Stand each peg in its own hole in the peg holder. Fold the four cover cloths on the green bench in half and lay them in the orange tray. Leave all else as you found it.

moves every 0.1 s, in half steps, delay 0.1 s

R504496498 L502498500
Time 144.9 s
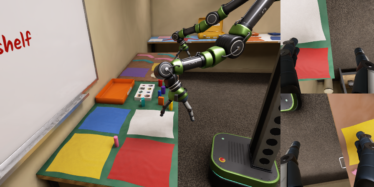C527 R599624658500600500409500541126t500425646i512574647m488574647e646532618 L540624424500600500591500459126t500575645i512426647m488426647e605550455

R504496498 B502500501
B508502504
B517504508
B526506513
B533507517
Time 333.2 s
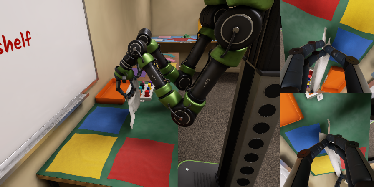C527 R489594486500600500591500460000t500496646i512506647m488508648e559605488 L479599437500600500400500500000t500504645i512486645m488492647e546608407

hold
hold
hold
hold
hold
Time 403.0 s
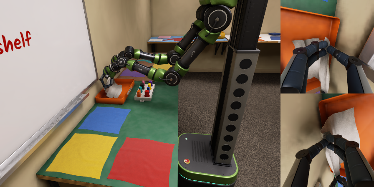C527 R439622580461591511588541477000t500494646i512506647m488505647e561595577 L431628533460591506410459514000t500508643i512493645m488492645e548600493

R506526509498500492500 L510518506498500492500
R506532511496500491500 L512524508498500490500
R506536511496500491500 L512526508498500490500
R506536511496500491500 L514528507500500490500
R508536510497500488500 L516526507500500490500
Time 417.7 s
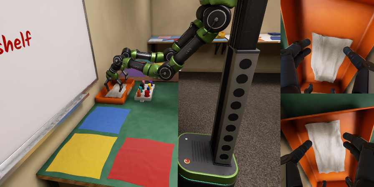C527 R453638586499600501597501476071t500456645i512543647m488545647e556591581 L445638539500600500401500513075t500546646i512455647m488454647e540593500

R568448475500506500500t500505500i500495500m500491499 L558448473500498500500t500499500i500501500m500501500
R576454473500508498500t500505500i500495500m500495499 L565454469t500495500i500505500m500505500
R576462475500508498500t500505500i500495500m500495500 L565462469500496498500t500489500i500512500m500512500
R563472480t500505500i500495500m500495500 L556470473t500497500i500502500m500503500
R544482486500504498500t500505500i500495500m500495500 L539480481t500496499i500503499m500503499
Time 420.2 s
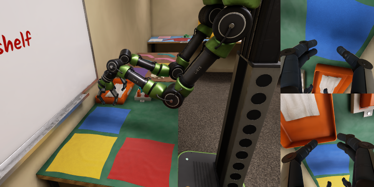C527 R457627515500600501596500471045t500469645i512531647m488531646e556601518 L447627466501600500400501509045t500531645i512469646m488469646e539601434

B500554501
B500545501
B500536502
B499525501
B500515500
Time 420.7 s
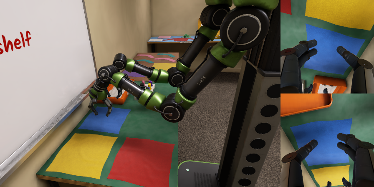C527 R452627490500600501596500472045t500469645i512531647m488531646e550601492 L443627441501600500400501508045t500531645i512469646m488469646e534601408

hold
hold
hold
hold
hold
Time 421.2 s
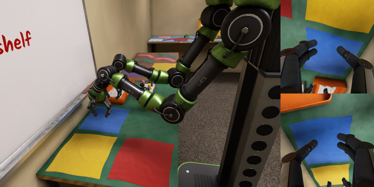C527 R452627489500600500596500471045t500469645i512531647m488531646e550601489 L443627440501600500400501508045t500531645i512469646m488469646e533601404

hold
R512508498i500499500m500499500 L510508498t500498500i500501500m500501500
R522520500t500502500i500498500m500498500 L519520502500502500500t500495499i500504499m500504499
R543540500500498498500t500503500i500497500 L535540503500504500500t500499500i500501500m500501500
R557556499500496498500i500497500m500497500 L545554503500506500500t500496500i500503500m500503500
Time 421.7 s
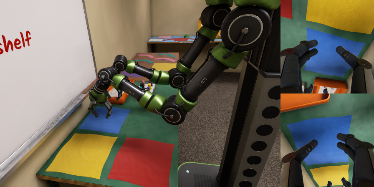C527 R453628488500600500596500472043t500469645i512529647m488530646e551601489 L444629439501600500400501509041t500528645i512471646m488471646e534602404

R567566497499496496500t500502500m500498500 L553566502500506498500t500500501i500500501m500500501
R564568495t500505499i500496499m500496499 L553570502500506498500t500496500i500503500m500502500
R552562496500498498500t500501500i500499500m500499500 L543564502500506498500t500500501m500502500
R538556497t500504499i500496499m500497499 L533556500t500497499
R522548498t500499501i500500501m500500501 L520548500t500501500i500501500
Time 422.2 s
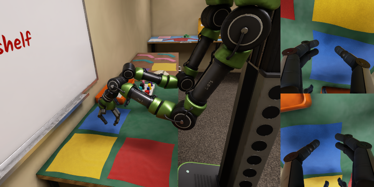C527 R465641488502600500596498474036t500474645i512526646m488526646e563608489 L454642440502600500401502513037t500526646i512473646m488473646e544607401

R514542499 L512542500
R508532498 L508532498
R506524499i500501500 L506522499
L504512499
hold
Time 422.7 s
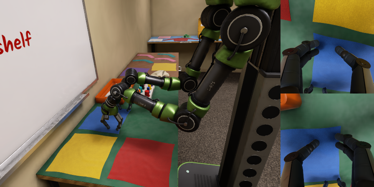C527 R467649487502600500596498474037t500473646i512526647m488526647e568609490 L456650440503600500401503514036t500527645i512474646m488474646e548609399

hold
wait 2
R502502500 L502502500
R502506500 L502504500
R502508500 L502508500
R502508500 L502510500
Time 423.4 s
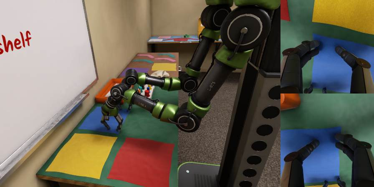C527 R467650487502600500597498474037t500473646i512526647m488526647e568610490 L456651440502600500401502514036t500527645i512474646m488474646e548609399

R502510500 L502510500
R502510500 L502510500
R502510500 L502510500
R502510500
hold
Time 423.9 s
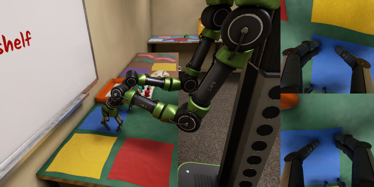C527 R467652487501600500597499474036t500473646i512526647m488526647e569610490 L456652440502600500401502514036t500526645i512474646m488474646e548609399

Rt500501500i500499500m500499500 L504508499t500499500i500502500m500502500
Rt500504499i500496499m500496499 Lt500496499i500503499m500504499
Rt500508498i500493498m500493498 Lt500491498i500507499m500508499
Rt500510497i500492498m500492498 Lt500487496i500510497m500510497
R504506499t500511497i500493498m500492498 Lt500486496i500509498m500509498
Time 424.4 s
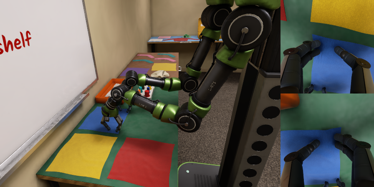C527 R467652487501600500597499474028t500476644i512521645m488522645e569610490 L455652440501600500401501514025t500521644i512480645m488479645e548609399

Rt500513496i500492498m500492498 Lt500488497i500507498m500508498
R506504499t500511497i500493498m500492498 Li500505499m500508499
R502504502t500508498i500494499m500493499 L500504498i500504500
R500504502t500503500 Lt500500501i500501501m500504500
R500506502t500499502i500500501m500497501 L500506498t500503503i500499502m500501501
